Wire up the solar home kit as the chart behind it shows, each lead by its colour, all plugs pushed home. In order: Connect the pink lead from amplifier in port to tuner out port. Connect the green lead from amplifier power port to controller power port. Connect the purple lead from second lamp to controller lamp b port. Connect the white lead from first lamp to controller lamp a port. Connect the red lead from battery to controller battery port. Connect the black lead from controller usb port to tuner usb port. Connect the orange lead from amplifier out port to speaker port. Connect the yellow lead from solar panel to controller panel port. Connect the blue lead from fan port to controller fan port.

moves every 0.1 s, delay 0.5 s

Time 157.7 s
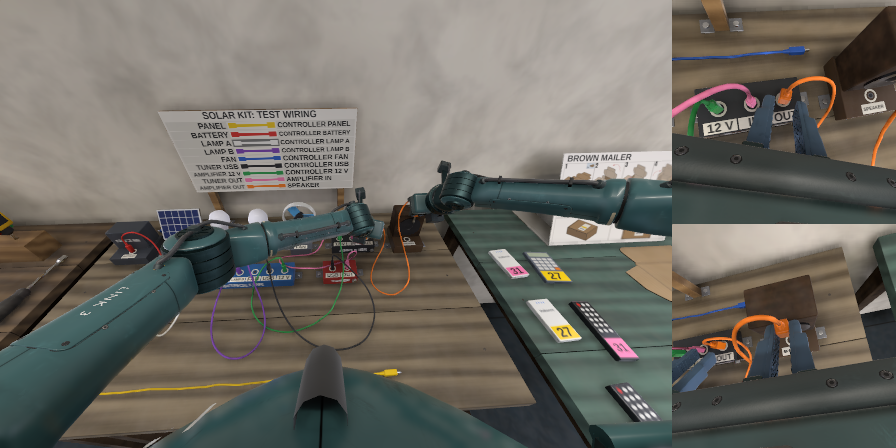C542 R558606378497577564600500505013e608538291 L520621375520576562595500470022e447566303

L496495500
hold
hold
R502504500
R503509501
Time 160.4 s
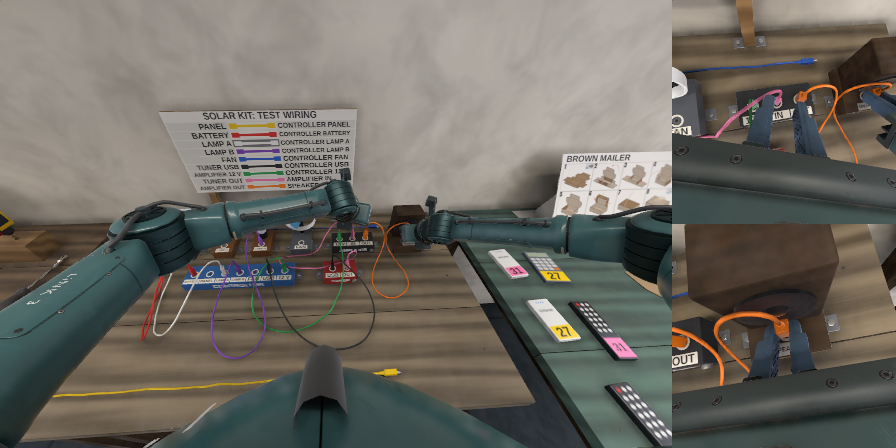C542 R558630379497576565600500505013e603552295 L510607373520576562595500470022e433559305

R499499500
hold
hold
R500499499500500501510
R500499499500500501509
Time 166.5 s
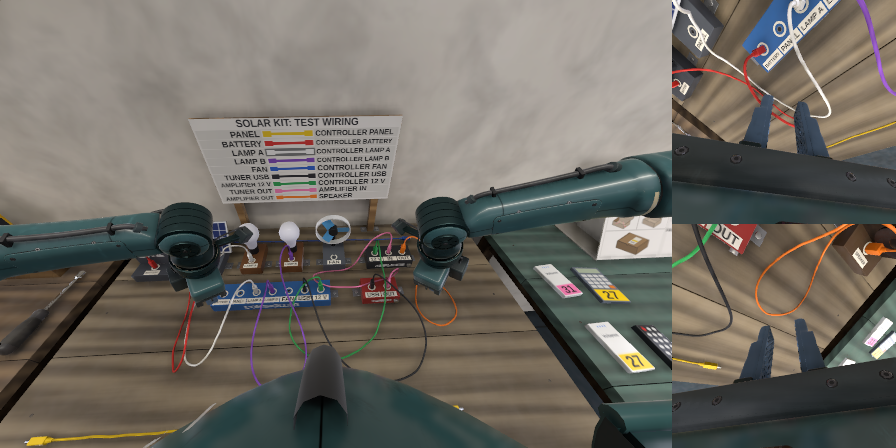C542 R554606316534593515556467576025e603525293 L429607310471595511553526419025e377544276

R491508465490490490500 L458510473491508512500
R491509465490490490500 L460511470491508512500
R491511466490489489500 L466513466492508511500
R491514467490490489500 L473515462492508511500
R492518470490490490500e455528506 L477517459491508512500e499503489
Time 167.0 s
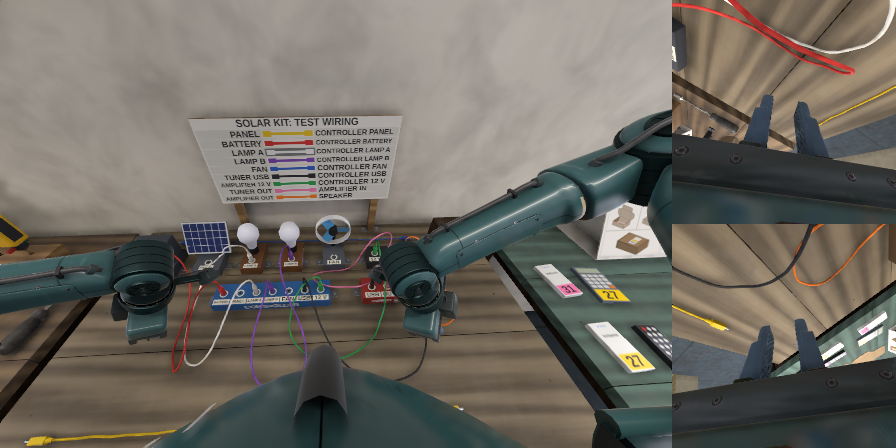C542 R549611297551586506533473590025e587527304 L405612296453588502534520408025e368544260

R493522473490490490500 L479517458491507512500e498505485
R493524475491491490500 L481518461493507510500
R493523478493492492500 L484519464493506508500
R496519486495495495500 L489516477495504506500
R498514493497497498500 L494512488497502504500
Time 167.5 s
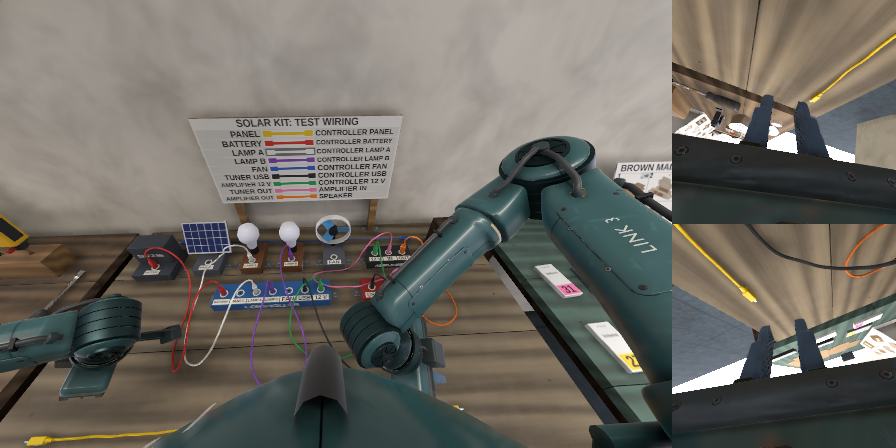C542 R544617279566575503511487599025e565538312 L386619278435576497516510402025e364545245

R499507498 L499506495499501501500
hold
L500500500
hold
R500500500
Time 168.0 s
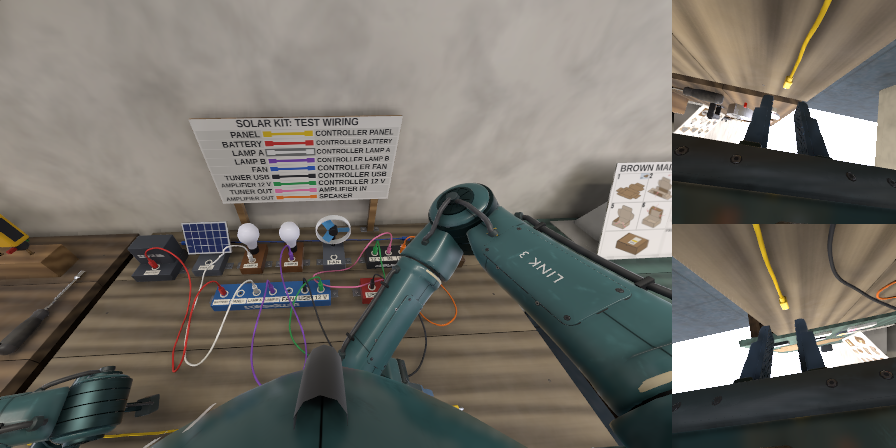C542 R541629269576564503496500600025e546554311 L378629261424564496505500400025e363549240

hold
hold
L501500500
hold
hold
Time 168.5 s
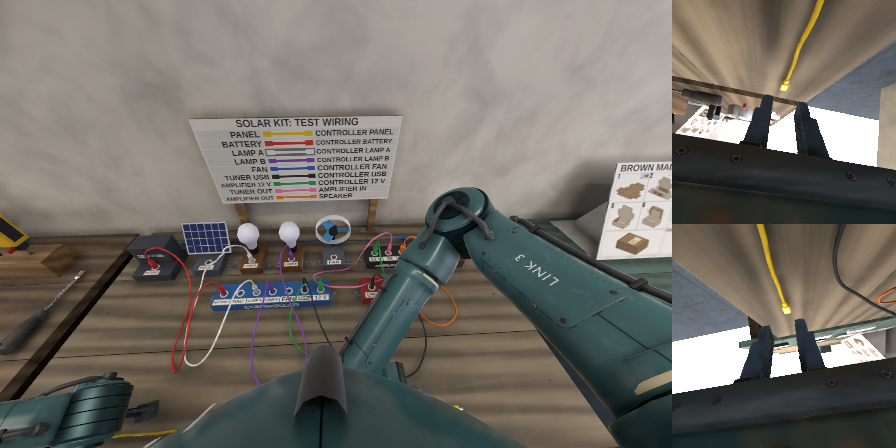C542 R541630268576565504495500600025e545556310 L378630260423564497504500400025e363549241

hold
R508504501500500499500 L492503500
R516507502 L484507499e498497485
R523510502 L476510498500499500500e498496481
R526512503 L473511498
R523513503 L475512498500499500500
R518512502 L479512498
R511512501 L487512499
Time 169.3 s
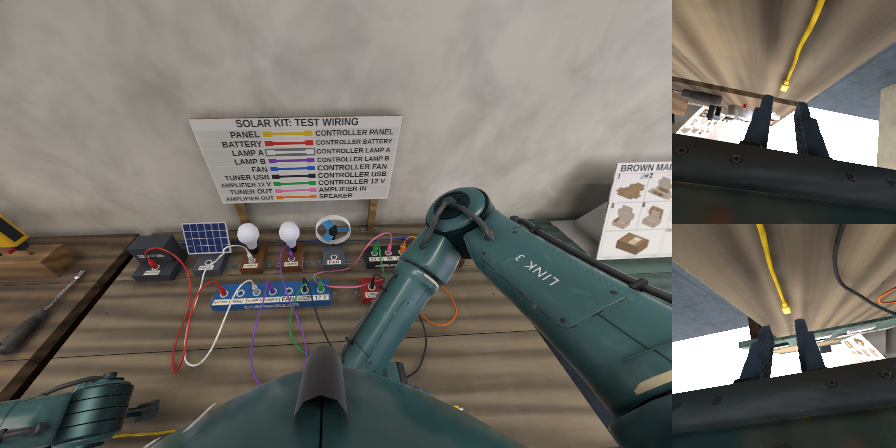C542 R542630268576564504495500600025e545556310 L377630260424564497504500400025e363549240

R505512501 L494512499
R502510500 L498510500
R501508500 L499508500
R501504500 L500504500
L500503500
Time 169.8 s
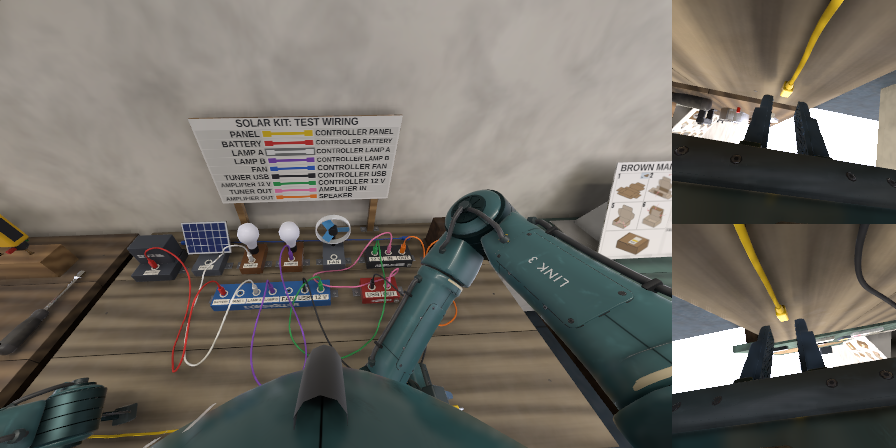C542 R554636270577564504495500600025e553557311 L364636260423564495506500400025e362547233

hold
hold
L500502500
R501502500499500501475 L500502500500500499475
hold
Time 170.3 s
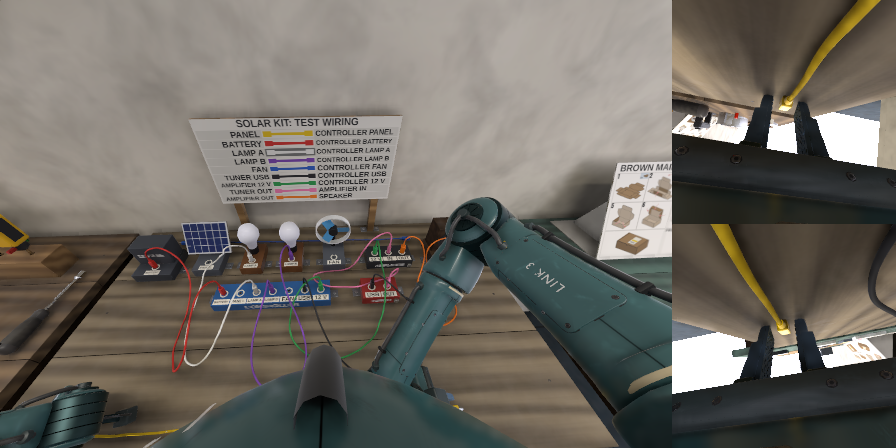C542 R555641270577564504495500600025e554560310 L362640260423564495506500400025e363549235

hold
hold
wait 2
R501501498 L499501500
R499496498 L501496500
R496490500500501501500 L503490501
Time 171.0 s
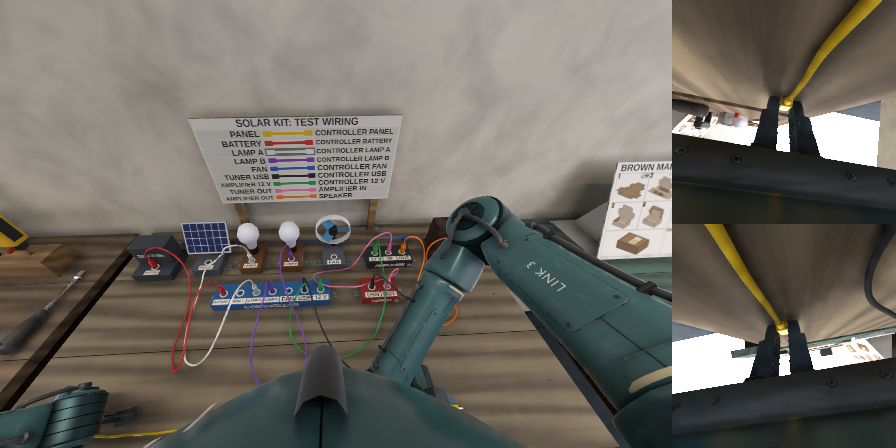C542 R555640270577564504495500600010e554559310 L362640259423564495506500400011e363549235

R489481504502502503500 L506481506502499498500
R481475507503503505500 L509476511503497495500
R472472512505505508500 L510473519505495491500
R466472517506507512500 L511473526507493489500
R463472519506508514500 L511473530509492488500
R462472520507508514500 L512474531509492487500
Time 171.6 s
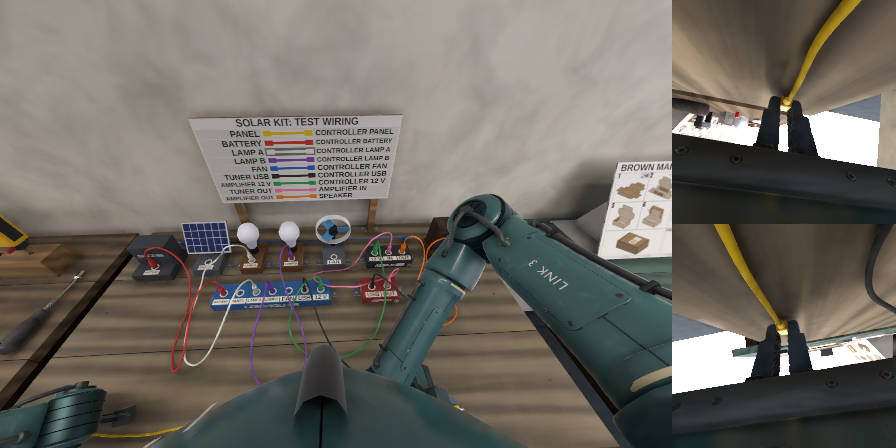C542 R555638270576565503495500600010e555558310 L363638260424564496506500400010e362548233

R462472519507508513500 L512474530509492487500
R462473519507508513500 L511474530509493487500
R462474520507508514500e500477498 L511474531509493487500
R461475520507508514500 L511475531509492487500
R459479520507508514500 L512479532509492487500
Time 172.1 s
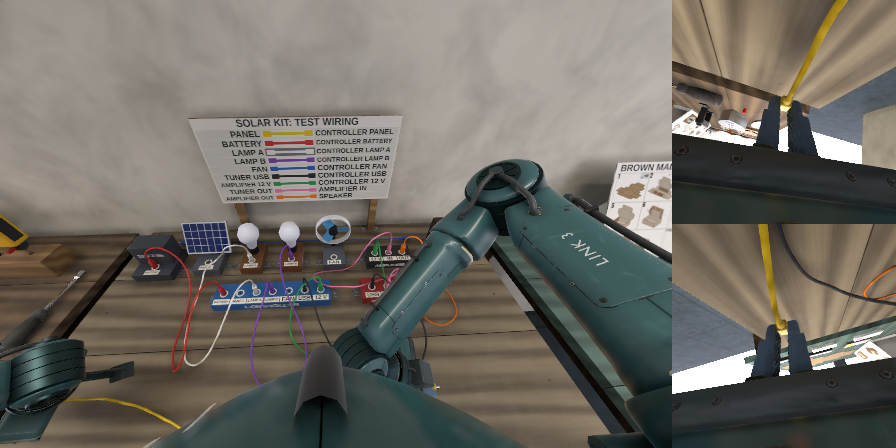C542 R539624277564577503507491599010e557544312 L368624271436576496517509402010e362542224

R458486521507508514500 L513484534508492486500
R455493522508508515500 L514490537509492486500
R454499523508508515500 L515497539509492487500
R453501523507507514500 L515500540509492487500
R453501523507507514500 L515501540509493487500
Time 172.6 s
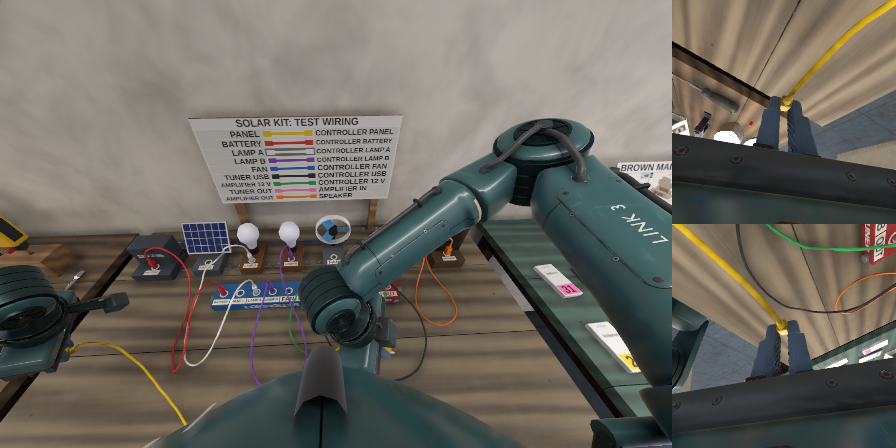C542 R518609288543590506525482595010e558532312 L375610287457590502534519408010e362541223

R453502523507508515500e484505500 L515501540509493487500
R453502523507508515500e482504499 L516501540509492487500
R452501523508508515500 L516501540509492487500
R453501523508508515500 L515501539509492487500
R453501523507508515500 L515500540510492487500e503500520
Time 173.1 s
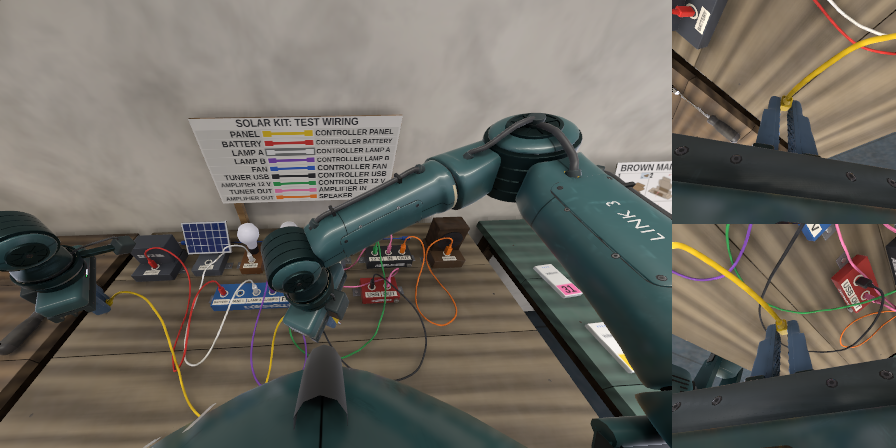C542 R494605300520597515544478587010e552531312 L382605307480597512553521418010e362541233

R453502523507508515500 L516501540510493487500
R452502524508508515500 L516500541509493487500
R453502523508507514500e475511494 L515502539509492486500
R455504522507507514500e475510493 L514505535509492486500
R460508520507508515500 L512510529509492487500
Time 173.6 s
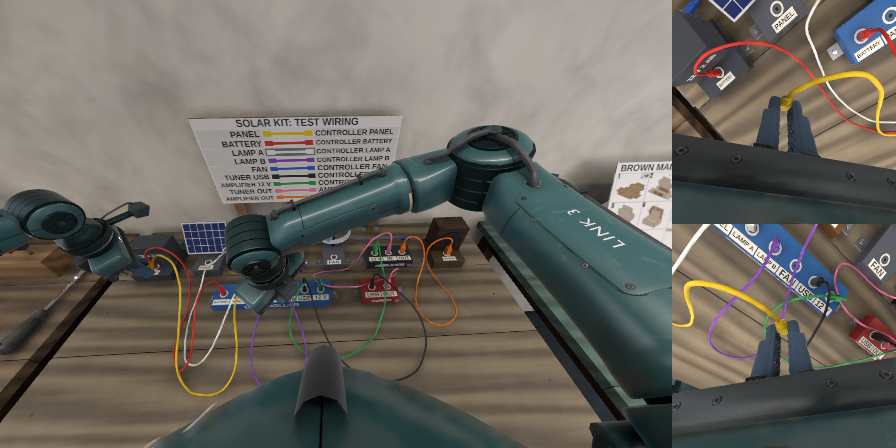C542 R469605313497596527562481576010e542535311 L391606329501596526569519430010e364543244

R472519514507508514500 L507520517509493488500
R483528507507507513500 L503527508509493488500
R493534502506505511500 L501532502506494491500
R498535500504503507500 L500531500504497494500e502508502
R500528500502502503500 L500525499
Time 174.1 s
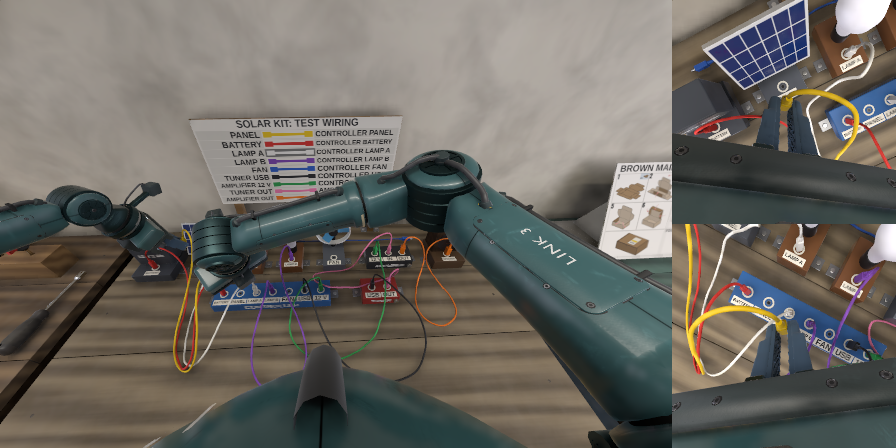C542 R444606326477588541576490564010e528541308 L399607350519588544582510444010e366545255

R500518499 L500516499
R501509500 L500508499
L500503499500499500500
hold
hold
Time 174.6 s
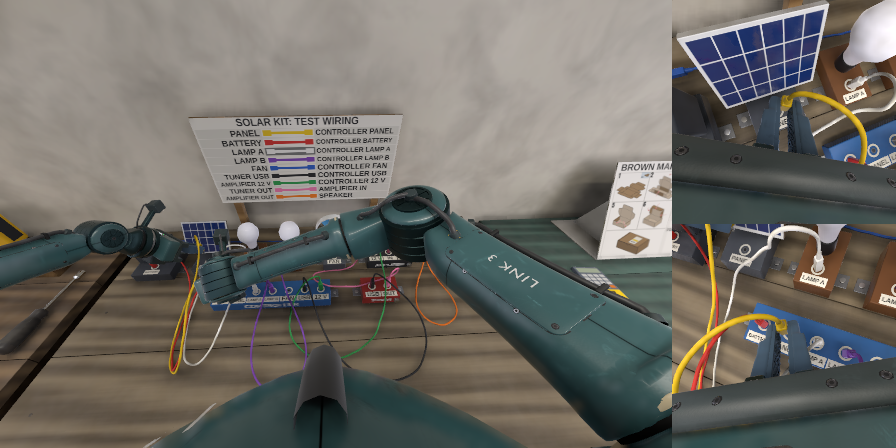C542 R435620330466577553584500554010e524553305 L402621355529577557589500454010e367550256

hold
hold
hold
hold
hold
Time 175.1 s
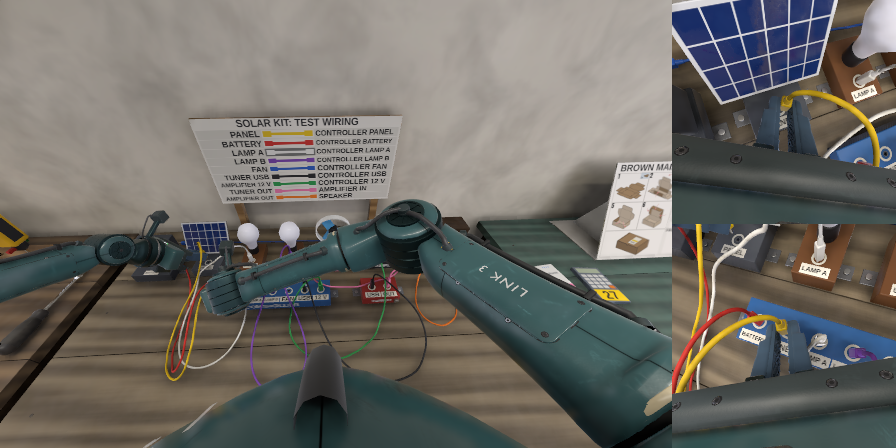C542 R435625330466577554584500554010e523556304 L402625355529576557589500454010e368552257

hold
hold
R500505502 L499504501
R500509503 L498509502
R499510502 L499510502
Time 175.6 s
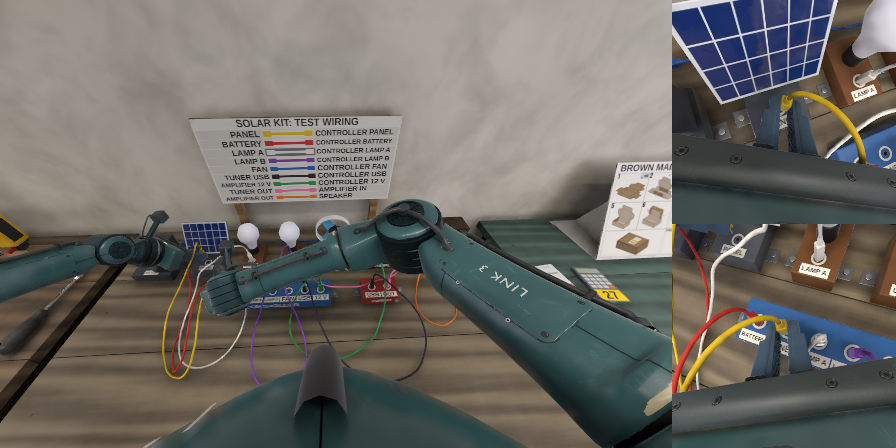C542 R435625330466577554584500554010e524556304 L402625355529576557589500454010e368552257

R499508501500500501500 L500508501
R500508500e502512498 L500507500
R500508500e502514497 L499507500
R500507500 L500507500
R501507500 L500508500
R501507500
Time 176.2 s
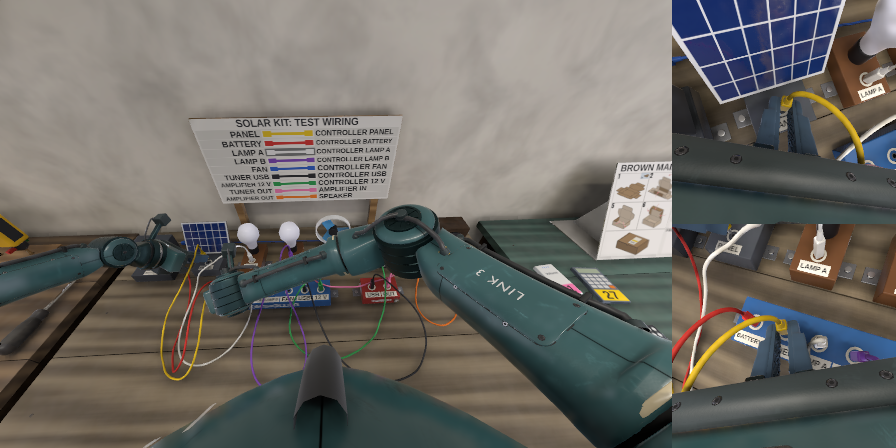C542 R435629331466577554584500554010e523558304 L401629355530576557589500454010e369553258

hold
hold
R501508500 L500509500
R501511500 L500511500
R501513500 L500513500
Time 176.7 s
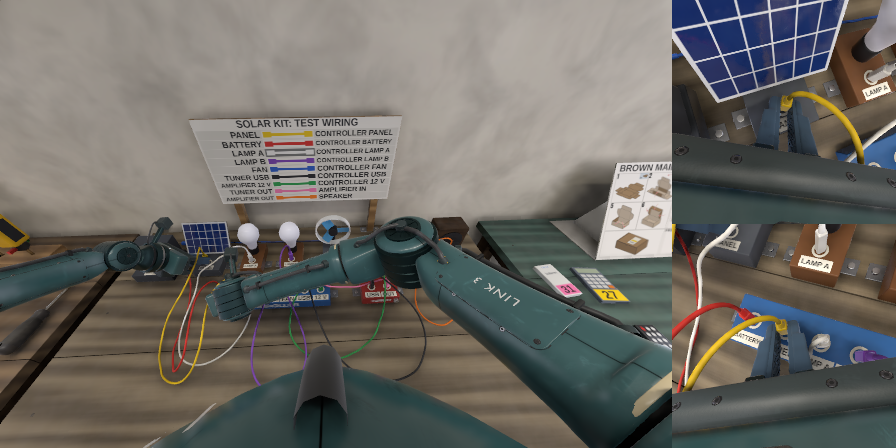C542 R435631331465576555584500554010e524563303 L401631356530576558589500454010e369555259

R501514500 L500515500
R501511500
R501510500
R501507500 L500507500
R501504500 L500504500
R501501500 L500501500
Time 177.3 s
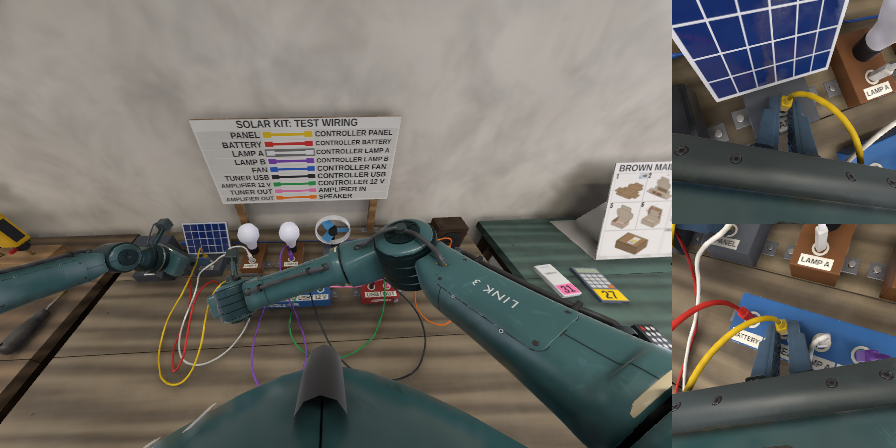C542 R435633332464575555584500554010e523564303 L401632356530575559589500454010e369555260

R501500500 L500500500
hold
hold
L500500500499500500510
L500500500500500500509
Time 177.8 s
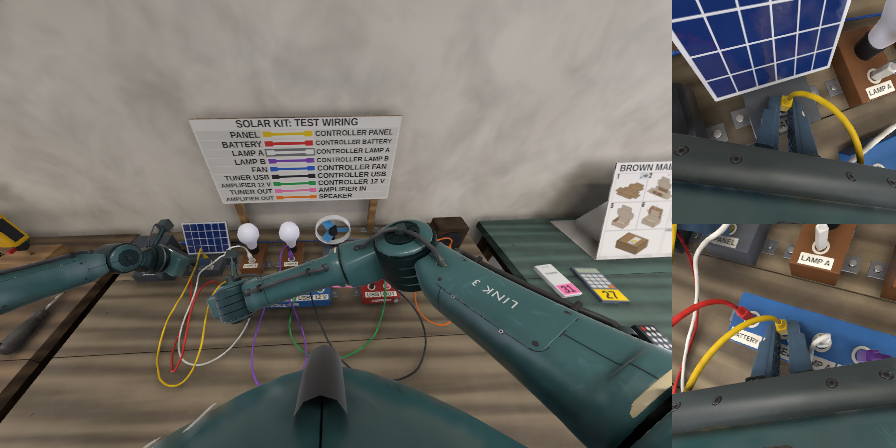C542 R435633331465575555584500554010e524564303 L401632356530576558589500454010e369555259

hold
hold
L501498500
L501497501
L500497501500500500481
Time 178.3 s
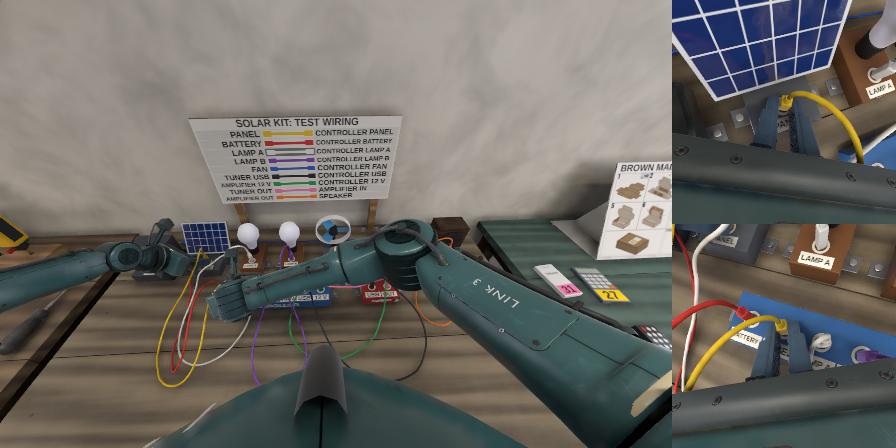C542 R435633331465576554584500554010e524564302 L401632355530577557589500454018e369555259

hold
hold
hold
hold
hold
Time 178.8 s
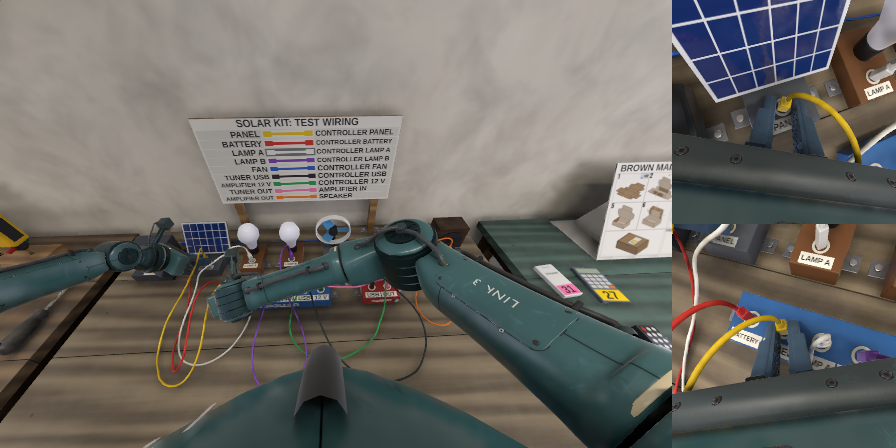C542 R435633331465576554584500554010e524564302 L401631356530576558589500454015e369555259

L500503500
L500506500
L500510500
L500512500499500501500
L500513500
L500512499
L500508499
L500503500
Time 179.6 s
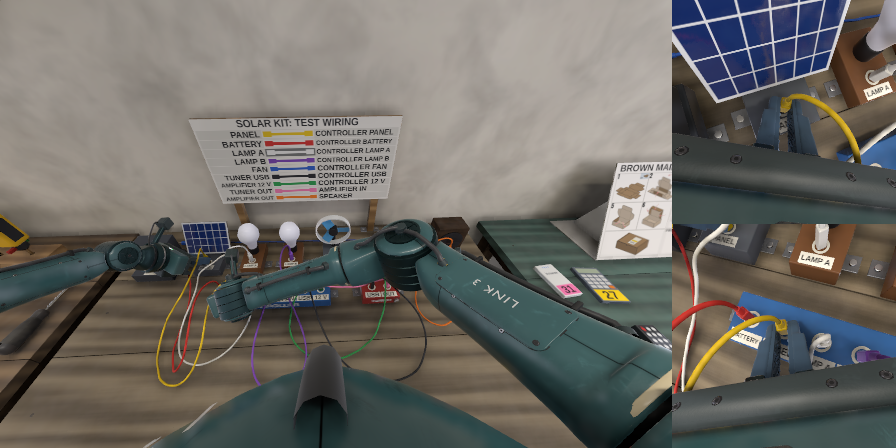C542 R435633331465576554584500554010e524564303 L401631356530576558589500454010e369555259

L500501500
L500500500
hold
hold
R501500500499500499510 L500500500500500500510
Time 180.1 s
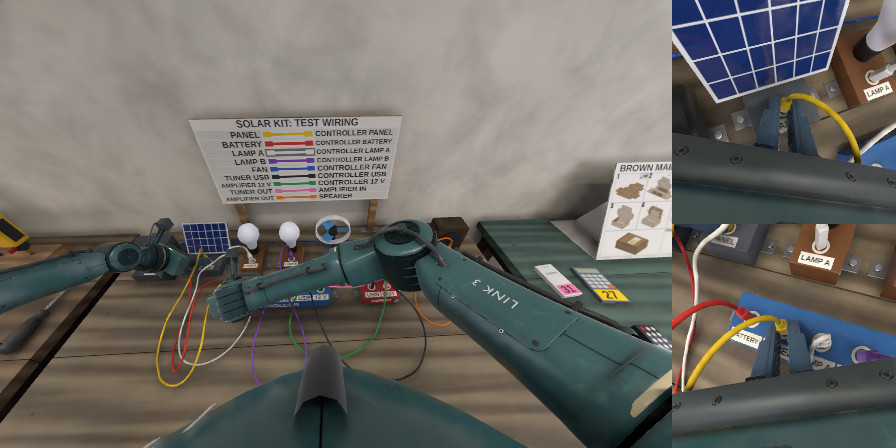C542 R435633331465576555584500554010e524564303 L401631356530575558589500454010e369555259

R501500500499500499509 L500500500500500500509
hold
R500499501
R501496500 L500498499
R503491497 L499494497
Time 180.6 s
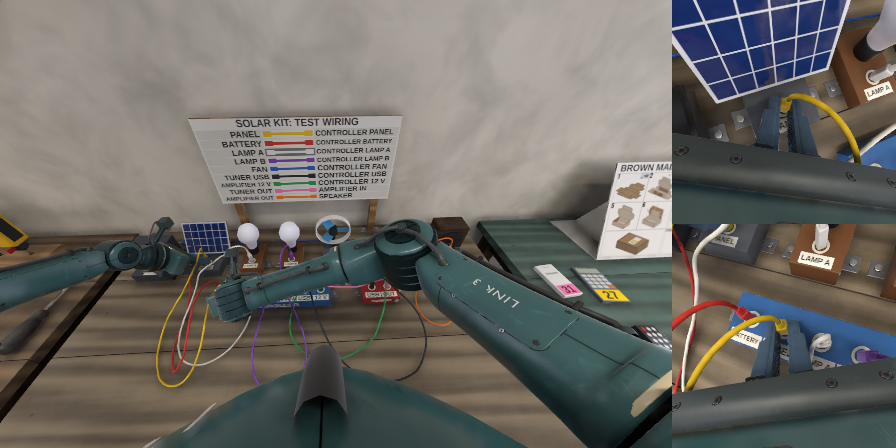C542 R435633331465576554584500554010e524564302 L401631356529576557589500454010e369555259

R506484493 L497488494
R508476490500499500500 L496482491
R513471492500497497500e514477511 L495479490
R520472499500494494500e516473512 L495478489499501501500
R525475506499491491522e522471512 L497480489497502503506
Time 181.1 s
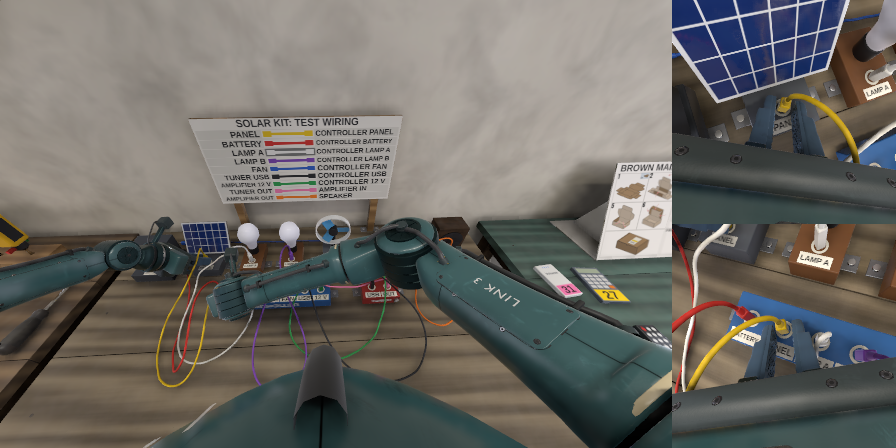C542 R436631331466577554584500554019e524563303 L401631355529576557589500454019e369555259

R529478512498488488500 L499483489495503505500
R532478515498486486500 L501485489494504507500
R533479516498486486500 L501487489493505508500
R533482516499487486500 L502488489492505509500
R534485517499487486500 L502487489492505509500e500490504
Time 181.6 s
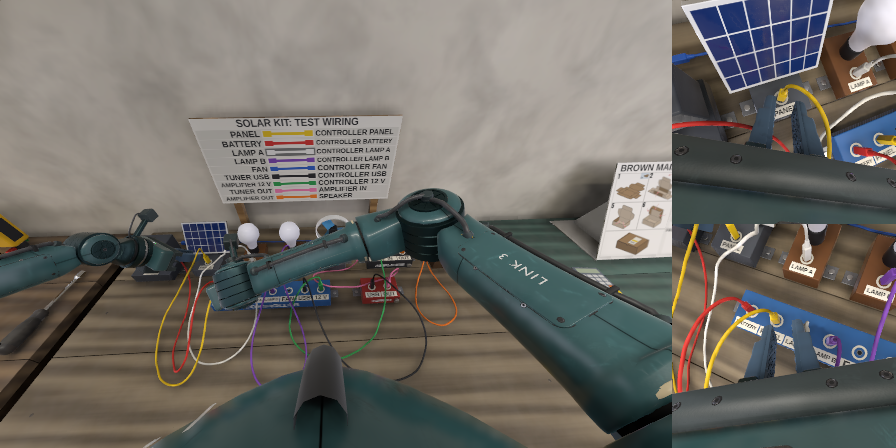C542 R443618328467579552580495559019e531554308 L399620350529577556588501453019e366550252

R535490517498486486500 L502487489492505509500e501492505
R537495518498486486500 L502487489492505509500e501494505
R537498518498486486500 L502490487492505510500
R537499519499487487500 L503492487492505509500
R538500518499487487500e517492499 L503496486492505509500
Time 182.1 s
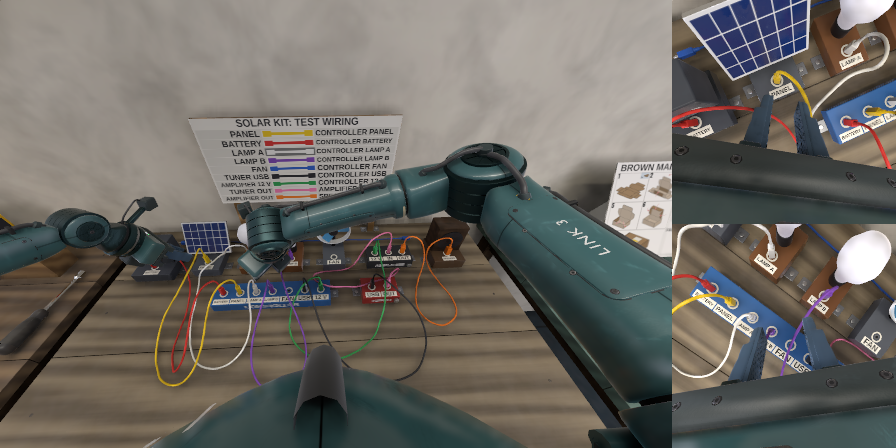C542 R460606336476588542561480577041e544540312 L399612344521587544584507446025e365547250

R539500519498486486500e516490498 L503498485492505509500
R538500519498486486500 L503500483492505509500
R537500518499486486500 L503500483492505509500
R537499518499487486500 L503500484492505509500
R538499518499487486500 L504500483492505509500
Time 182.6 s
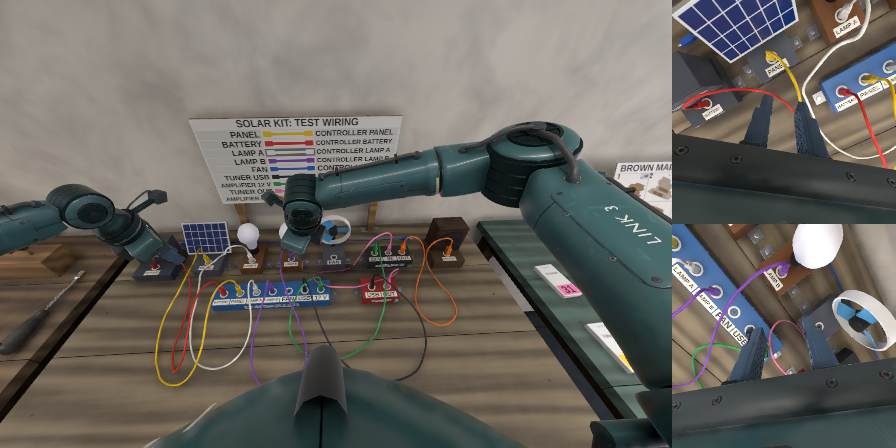C542 R480604345489593534533471590041e555533312 L400607338509595530577513437025e366543253

R537500518498486486500 L504500483492505509500
R536500518498486487500e508495498 L503500484492505510500
R537499519499487487500 L503500484492505510500
R537499519499487487500 L503500484492505509500
R537500518499486486500 L503500483492505509500
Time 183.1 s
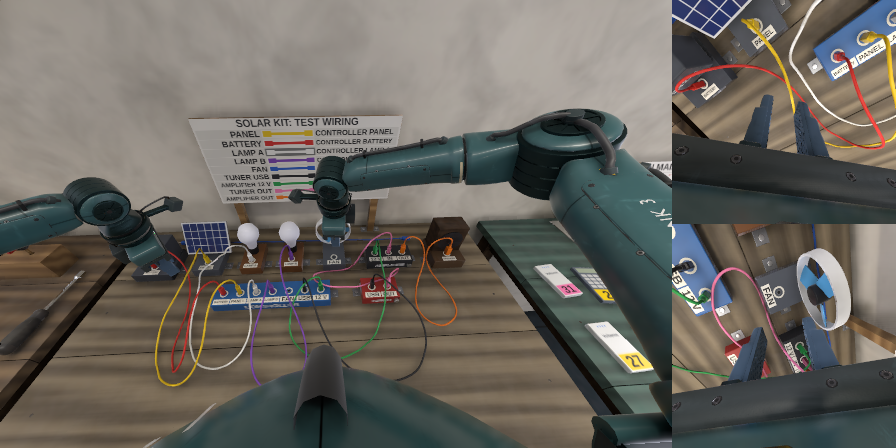C542 R501604355505595530501470595041e563530311 L402606329494599515568515428025e367542256

R536500518499486486500 L504500483492505509500
R537499518499487486500e506495498 L504500483492505509500e505496512
R537499518498487486500 L503500484492505509500
R536499519498486487500 L503500484492505509500
R535500518499486487500 L504500484492504509500
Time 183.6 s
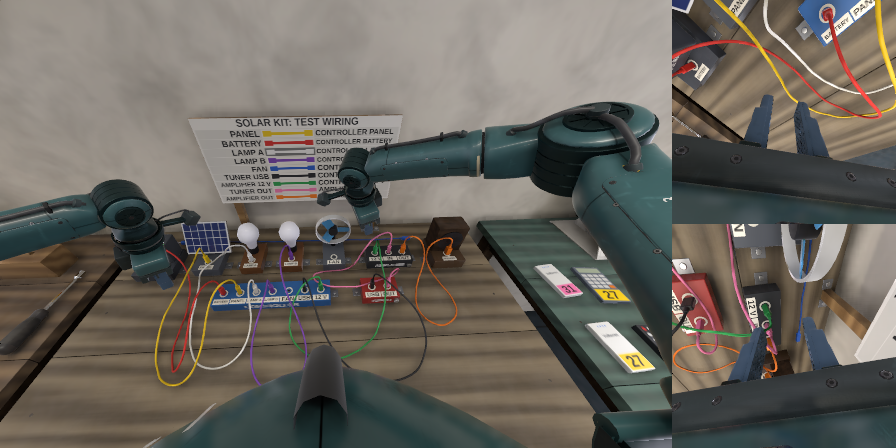C542 R521603364521593530470477593041e568528310 L404606320477597503558516420025e368542260

R533503516499488488500 L504498484492504509500
R527508514499490490500 L503497484491505509500
R517517510500494493500e503515501 L503495485492505509500
R507526507500497497500e499523503 L503493485492505509500e508492515
R502532504e495523503 L503492486492505509500e511486517
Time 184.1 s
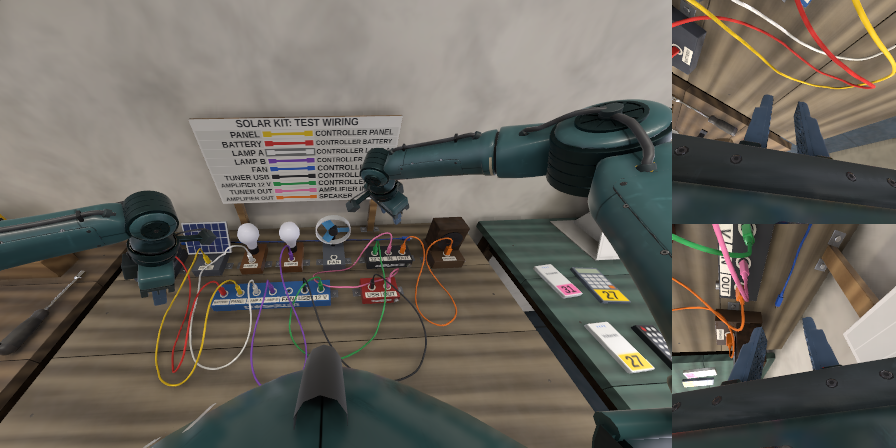C542 R541603374535587534443491582041e572527309 L405606311461592492547512413025e371541266

R500533503 L503491486492505509500e512485516
R499533502 L503493487493505509500e512491515
R499532502 L503497489494504508500e510495513
R499529502 L502501491495502505500e510495511
R499521502 L501504495497501503500e507494508
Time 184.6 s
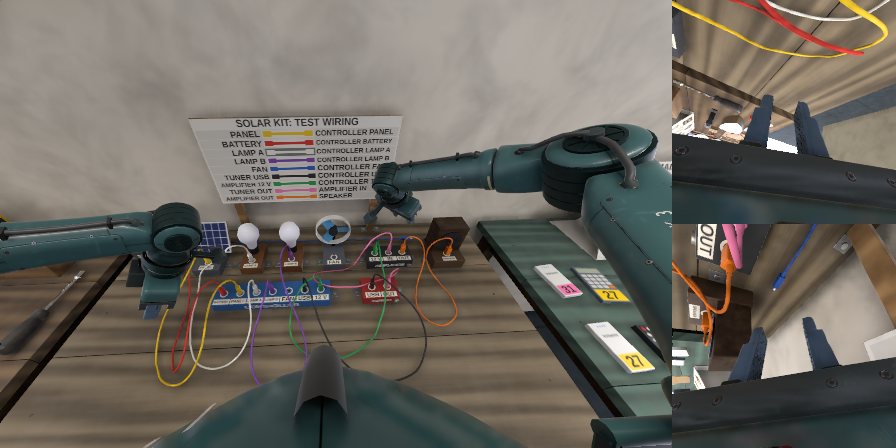C542 R551612380542582538432500574041e574533309 L407604302444581483538506408025e375540273

R500512501 L500505498
R500505500
hold
hold
hold
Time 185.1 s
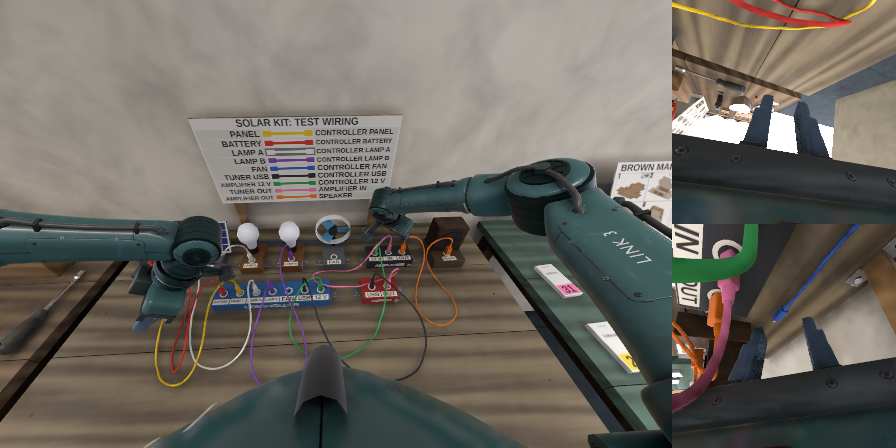C542 R551629381542582538432500574041e569545311 L408602296433571479530501405025e381535280

R507504507500499500520
R514509514500497500500
R519514518500496500500
R520516519500496500500
R515517514
R508516508
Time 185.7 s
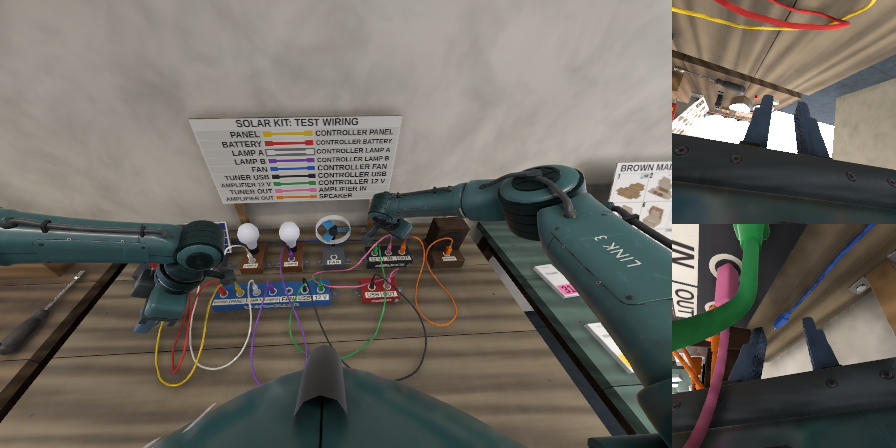C542 R551631381542582539432500574041e568547311 L408603296432570479530500405025e382535281

R503513504501499500500
R501510502
R501507500
hold
hold
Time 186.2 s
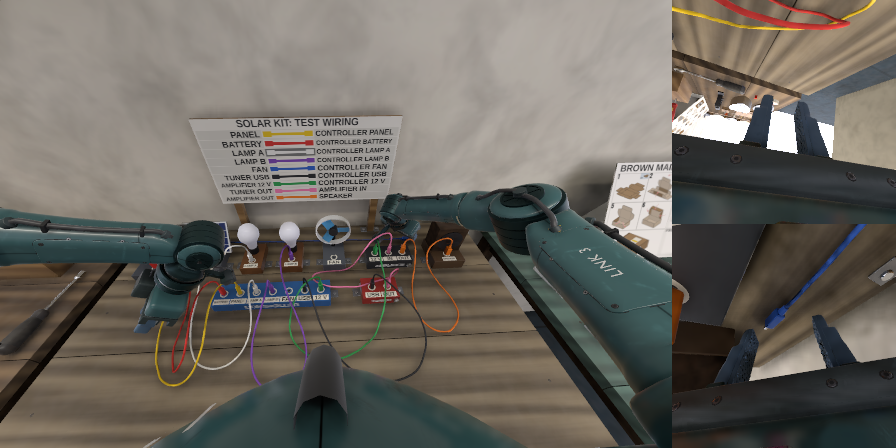C542 R560638389540582540428501570061e567555310 L408603296432571479530500405025e382535281

R500505500
R498503500499500501460
R498502500500500501460
R499502500500500500460
R498502500500500500460
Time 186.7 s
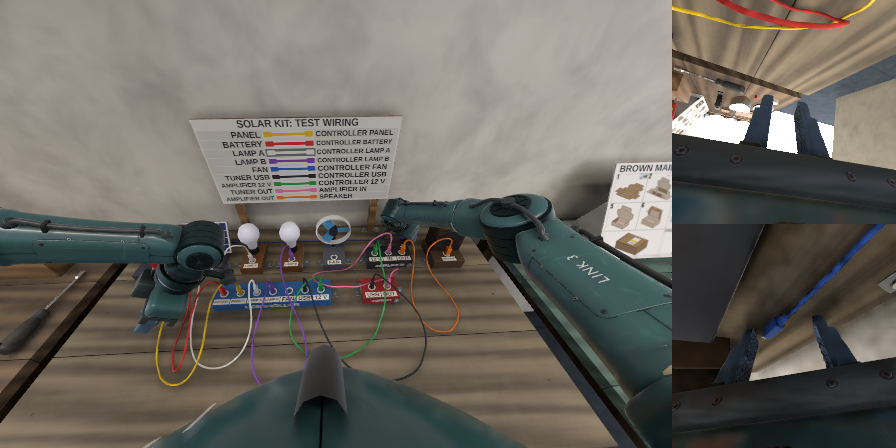C542 R561641391540582542428500569061e566558310 L409603296432571479530500405025e382535282

R499502500500500500462
hold
hold
hold
hold
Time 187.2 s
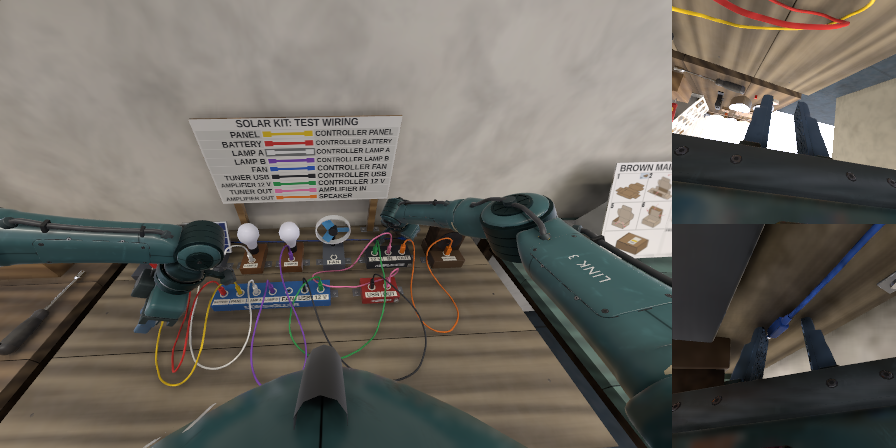C542 R561640391540582541428500569034e566557310 L408603296432571479530500405025e382535281

R500497499
R500491498
R500480498
R501471496e514474501
R501463491
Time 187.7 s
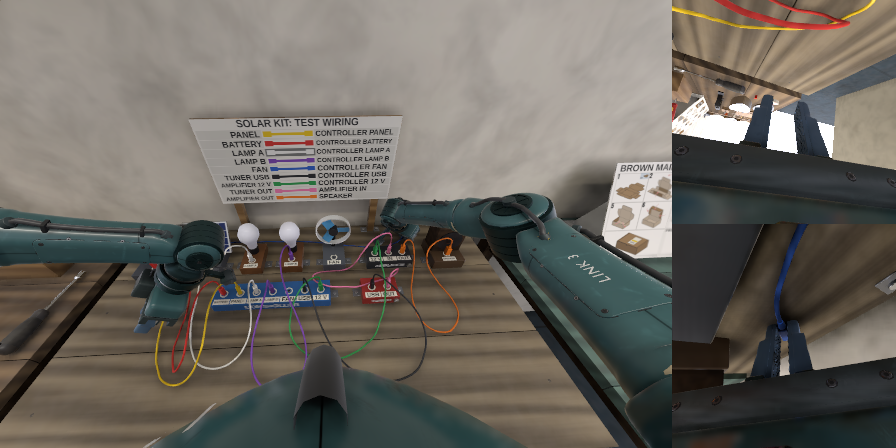C542 R561640391540582541428500569010e566557310 L409603296432571479530500405025e382535281

R501457488
R500451489
R499447492e516465494
R498446496e510466494
R497445499500500499500
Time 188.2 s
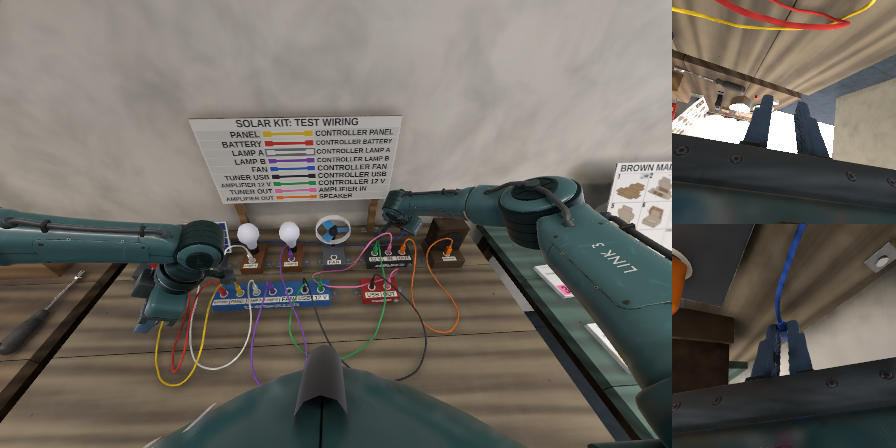C542 R561631389540582542428500569010e570551310 L408603296432571479530500405025e382535281

R496444501502499498500
R495445503505498496500
R494445505508496494500e499472493
R494445506509495492500e498472492
R494445506510495492500e497474492
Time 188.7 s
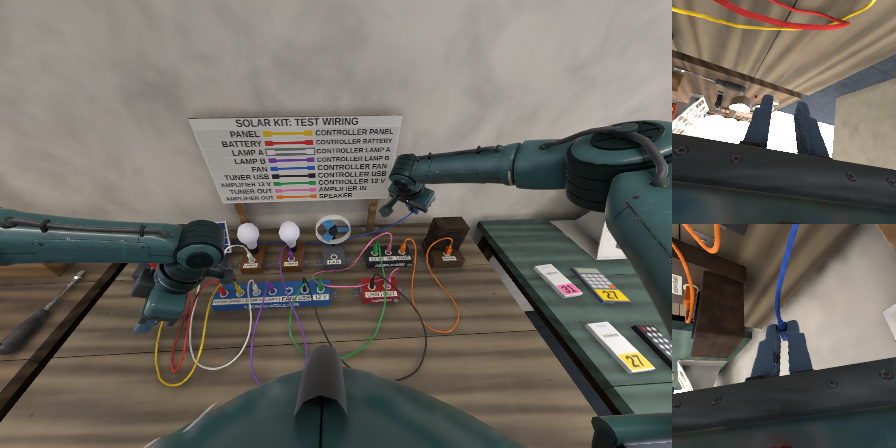C542 R560604384539582542428500569010e580532307 L409603296432571479530500405025e382535281

R494445506511495492500e497475492
R494445506511495492500e497476491
R494445506511495492500e496478491
R494445506511495492500e496480491
R494445506511495492500e496481491
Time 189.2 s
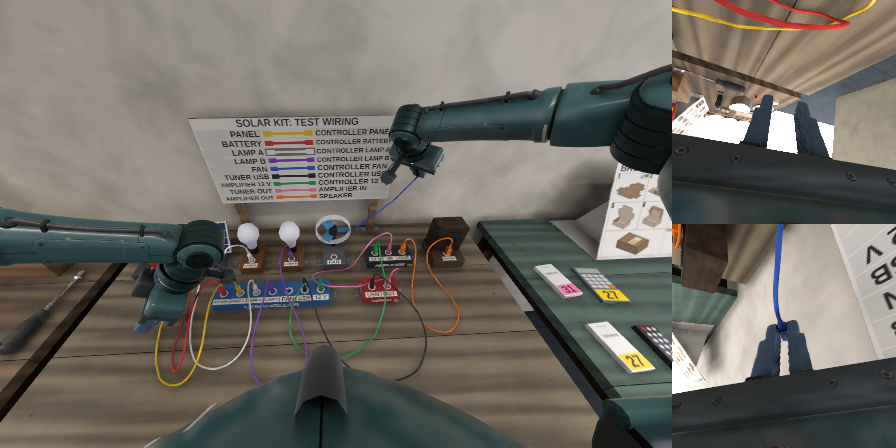C542 R557574386544572554423499564010e581517304 L409603296432571479530500405025e382535281

R494445506511495492500e495481490
R493446505511495492500e495482490
R493445505512495492500e496483490
R494445504512495493500e498485490
R495445504513495494500e499486489
